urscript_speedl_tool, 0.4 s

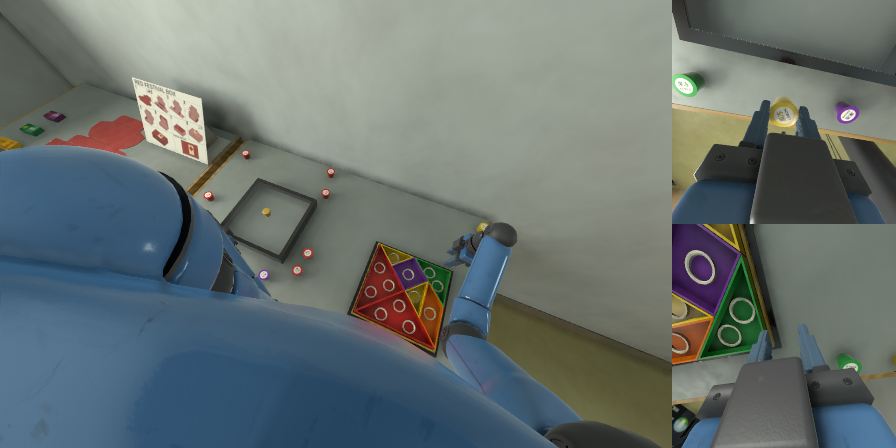R 422 782 299, -17 98 8, 43 0 90, 40. L -380 759 311, -1 100 0, 92 1 -40, 39. Base. Camera 850, 0 87 49, 100 0 0

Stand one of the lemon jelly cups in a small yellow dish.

speedl(in_tool([-0.154, 0.178, -0.020, -0.02, -0.32, 0.08]), a=5) # right
rq_move(119) # right
speedl(in_tool([0.148, 0.247, -0.040, 0.00, 0.00, 0.00]), a=5) # left
rq_move(155) # left
set_base([0.000, 0.000, 0.000])
